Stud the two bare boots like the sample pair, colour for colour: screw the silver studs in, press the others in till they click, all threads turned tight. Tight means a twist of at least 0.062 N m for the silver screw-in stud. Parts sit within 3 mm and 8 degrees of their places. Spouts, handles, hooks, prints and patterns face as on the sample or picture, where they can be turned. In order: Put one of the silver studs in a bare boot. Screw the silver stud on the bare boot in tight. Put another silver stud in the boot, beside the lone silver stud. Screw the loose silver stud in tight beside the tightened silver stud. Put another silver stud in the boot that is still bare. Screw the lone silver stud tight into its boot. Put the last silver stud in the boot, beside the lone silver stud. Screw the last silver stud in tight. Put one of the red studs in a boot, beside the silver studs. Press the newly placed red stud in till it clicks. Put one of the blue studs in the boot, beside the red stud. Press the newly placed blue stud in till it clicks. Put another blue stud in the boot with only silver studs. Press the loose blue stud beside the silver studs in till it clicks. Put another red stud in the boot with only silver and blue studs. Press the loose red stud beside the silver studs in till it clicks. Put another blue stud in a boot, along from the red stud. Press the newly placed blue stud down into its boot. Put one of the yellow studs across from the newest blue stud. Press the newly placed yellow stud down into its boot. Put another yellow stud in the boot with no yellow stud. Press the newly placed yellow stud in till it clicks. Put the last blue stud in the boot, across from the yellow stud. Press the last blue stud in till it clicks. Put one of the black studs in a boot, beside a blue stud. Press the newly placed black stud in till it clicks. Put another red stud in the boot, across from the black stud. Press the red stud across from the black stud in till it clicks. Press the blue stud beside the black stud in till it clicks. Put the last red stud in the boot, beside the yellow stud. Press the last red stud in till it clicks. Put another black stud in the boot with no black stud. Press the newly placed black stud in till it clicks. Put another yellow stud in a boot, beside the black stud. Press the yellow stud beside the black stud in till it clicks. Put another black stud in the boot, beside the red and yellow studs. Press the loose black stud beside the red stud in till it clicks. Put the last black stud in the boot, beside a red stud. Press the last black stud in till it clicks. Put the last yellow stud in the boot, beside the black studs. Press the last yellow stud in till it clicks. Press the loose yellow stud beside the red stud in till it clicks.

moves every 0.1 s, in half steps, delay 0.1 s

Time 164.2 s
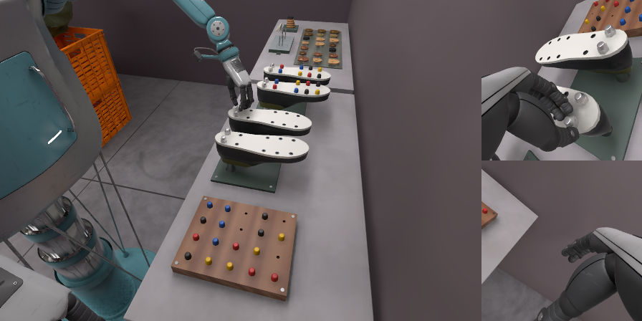C543 R451587273500600500594500466096t515488623i521606624m504606625e379580245 L497616440499600500430499571020t515471624i524436625m507436625e429524477

L499500497500464500500
L501500498499470502500e504482497
L500500500498472499500
L498500499498474499500
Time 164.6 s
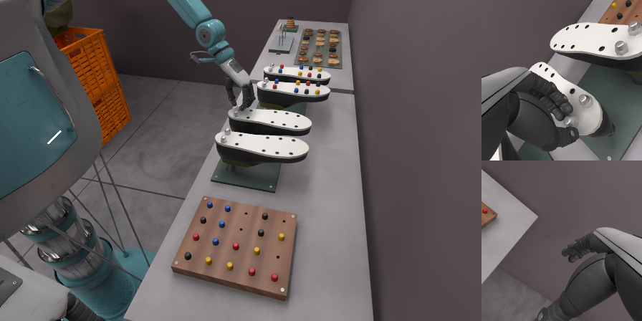C543 R451587273500600500594500466096t515488623i521606624m504606625e379580245 L497616440500600501415499553020t515471624i524436625m507436625e429520477

L501500498500474500500
L500500500500474500500
L502500501500474500500
L502500501500472500500
